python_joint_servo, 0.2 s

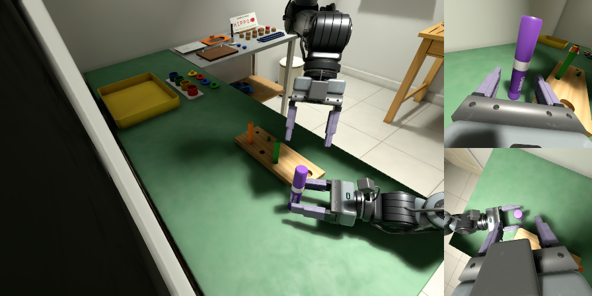R joints -11 19 -47 124 11 -71 4, 329 -6 214, 43 31 -85, 59 -81 1, 70. L joints -9 6 -11 60 -48 24 154, 354 19 54, 57 -81 -14, -82 -57 0, 70. Torso joints 584. Base. Camera 674 212 535, -38 -64 -67, -82 56 -8
right.servo_j([-0.188, 0.336, -0.818, 2.167, 0.183, -1.246, 0.071])
right.gripper.move(0.070)
left.servo_j([-0.164, 0.109, -0.196, 1.045, -0.841, 0.420, 2.689])
left.gripper.move(0.070)
torso.move(0.584)
base.move(0.000, 0.000, 0.000)

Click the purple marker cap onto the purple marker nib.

right.servo_j([-0.167, 0.368, -0.854, 2.229, 0.220, -1.301, 0.079])
left.servo_j([-0.231, 0.143, -0.159, 1.136, -0.868, 0.412, 2.709])
